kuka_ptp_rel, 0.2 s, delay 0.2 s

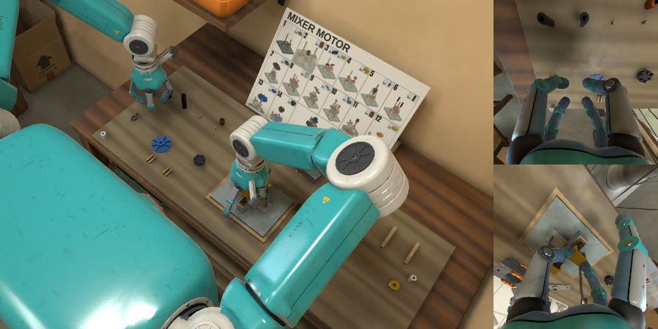R joints 110 31 -110 106 105 -54 -4, 382 -57 107, 0 0 -100, 0 100 0, 16, tips 0 -14 122, 75 0 122, 0 15 123, -79 0 121. L joints 112 65 -128 112 -73 51 7, 425 299 119, 0 0 -100, 71 -71 0, 32, tips 0 23 123, 22 0 123, 0 -22 123, -23 0 123. Torso joints 500. Base. Camera -55 -352 1034, 45 31 -84, 64 -77 6

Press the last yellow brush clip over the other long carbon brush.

R: PTP_REL {A1 -0.05, A2 -0.06, A3 -0.04, A4 0.03, A5 -0.09, A6 0.08, A7 0.10}
R: GRIP(1.2)
L: PTP_REL {A1 0.00, A2 -0.05, A3 0.01, A4 -0.02, A5 0.02, A6 0.01, A7 0.02}
